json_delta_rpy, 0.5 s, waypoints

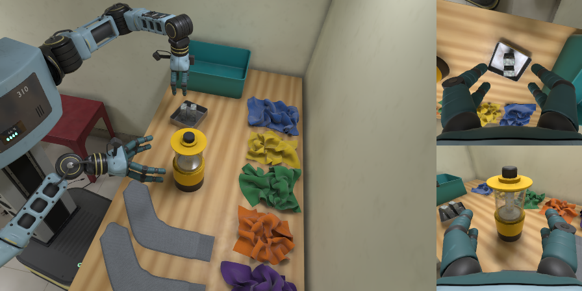R 468 94 165, 68 69 -26, 71 -70 0, 112, tips 19 -66 131, 19 66 131, -19 66 131, -19 -66 131. L 385 432 174, 0 0 -100, -35 94 0, 69, tips 19 43 131, 19 -43 131, -19 -42 131, -19 42 131. Base. Camera 796 -346 847, -19 63 -75, 92 38 8

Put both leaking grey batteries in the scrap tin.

{"done": true}
